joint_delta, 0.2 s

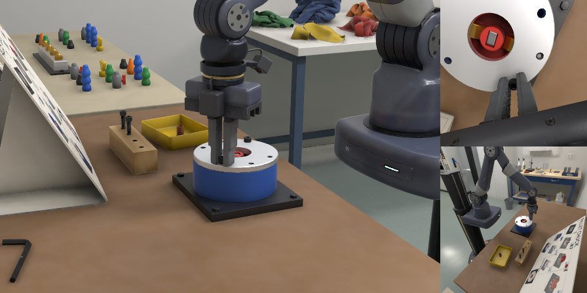R joints -5 36 92 0 51 156, 495 38 947, 0 0 -100, -48 88 0, 12. Torso joints 538. Base. Camera 1043 947 1329, -48 -81 -33, -86 51 0

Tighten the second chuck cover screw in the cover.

R498502498496501443515 B500500500
